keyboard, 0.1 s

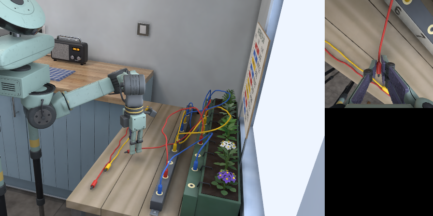R -47 583 957, 6 100 2, 50 -1 -87, 11. Base. Camera 628, 4 40 92, 100 -10 0

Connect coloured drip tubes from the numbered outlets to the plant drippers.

> d8 r14 w16 i1 e1 l3 x11
